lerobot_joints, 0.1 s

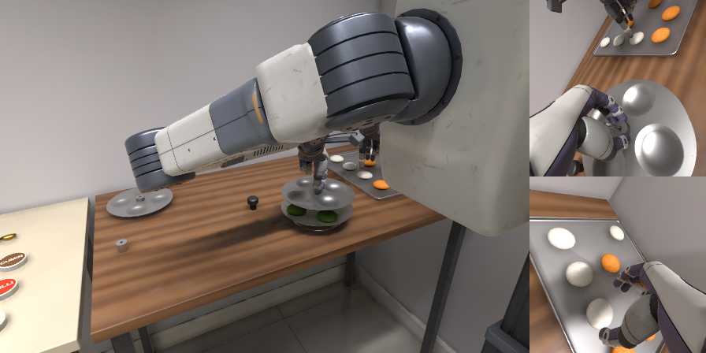R joints 89 39 -120 98 -127 83 -48, 563 -276 70, 0 0 -100, 49 -87 0, 66, tips 15 6 124, 24 87 125, 6 88 125, -10 40 66, -22 39 59. L joints 59 36 -86 123 34 -66 50, 430 11 97, 0 0 -100, -76 65 0, 16, tips 16 -32 124, 24 -62 125, 7 -64 124, -10 -43 56, -22 -42 51. Torso joints 737. Base. Camera -208 463 484, 83 -38 -42, -43 -90 -3
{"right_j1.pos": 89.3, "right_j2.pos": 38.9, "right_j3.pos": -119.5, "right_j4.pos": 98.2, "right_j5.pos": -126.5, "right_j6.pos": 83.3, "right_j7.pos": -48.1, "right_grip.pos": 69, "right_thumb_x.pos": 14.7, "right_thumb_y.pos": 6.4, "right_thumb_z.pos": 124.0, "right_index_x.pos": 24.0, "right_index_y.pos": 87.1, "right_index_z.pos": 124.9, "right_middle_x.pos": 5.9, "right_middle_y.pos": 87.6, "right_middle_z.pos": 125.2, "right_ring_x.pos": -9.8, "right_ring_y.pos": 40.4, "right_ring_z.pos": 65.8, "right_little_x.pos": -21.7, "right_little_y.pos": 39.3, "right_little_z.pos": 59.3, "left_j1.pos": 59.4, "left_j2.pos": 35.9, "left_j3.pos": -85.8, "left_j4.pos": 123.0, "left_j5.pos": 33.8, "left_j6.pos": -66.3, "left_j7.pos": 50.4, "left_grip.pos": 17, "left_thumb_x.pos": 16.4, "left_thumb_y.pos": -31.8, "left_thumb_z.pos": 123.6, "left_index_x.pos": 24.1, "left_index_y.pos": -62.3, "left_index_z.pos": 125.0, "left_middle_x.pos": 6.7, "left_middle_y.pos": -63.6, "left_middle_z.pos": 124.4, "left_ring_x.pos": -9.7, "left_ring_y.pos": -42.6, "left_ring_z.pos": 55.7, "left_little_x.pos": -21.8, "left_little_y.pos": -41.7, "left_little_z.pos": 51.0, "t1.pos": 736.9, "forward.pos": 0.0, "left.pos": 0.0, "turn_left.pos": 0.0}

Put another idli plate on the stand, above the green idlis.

{"right_j1.pos": 89.3, "right_j2.pos": 38.9, "right_j3.pos": -119.5, "right_j4.pos": 98.3, "right_j5.pos": -126.5, "right_j6.pos": 83.3, "right_j7.pos": -48.0, "right_grip.pos": 69, "right_thumb_x.pos": 14.7, "right_thumb_y.pos": 6.3, "right_thumb_z.pos": 123.9, "right_index_x.pos": 24.0, "right_index_y.pos": 87.8, "right_index_z.pos": 124.9, "right_middle_x.pos": 5.9, "right_middle_y.pos": 87.8, "right_middle_z.pos": 125.2, "right_ring_x.pos": -9.8, "right_ring_y.pos": 40.4, "right_ring_z.pos": 65.9, "right_little_x.pos": -21.4, "right_little_y.pos": 39.3, "right_little_z.pos": 58.6, "left_j1.pos": 58.4, "left_j2.pos": 35.9, "left_j3.pos": -86.2, "left_j4.pos": 122.2, "left_j5.pos": 32.5, "left_j6.pos": -65.3, "left_j7.pos": 50.4, "left_grip.pos": 2, "left_thumb_x.pos": 18.4, "left_thumb_y.pos": -58.8, "left_thumb_z.pos": 112.6, "left_index_x.pos": 21.8, "left_index_y.pos": -49.8, "left_index_z.pos": 120.7, "left_middle_x.pos": 5.8, "left_middle_y.pos": -49.9, "left_middle_z.pos": 118.5, "left_ring_x.pos": -9.7, "left_ring_y.pos": -42.0, "left_ring_z.pos": 56.2, "left_little_x.pos": -21.2, "left_little_y.pos": -40.9, "left_little_z.pos": 51.6, "t1.pos": 737.0, "forward.pos": -0.1, "left.pos": 0.1, "turn_left.pos": 0.0}
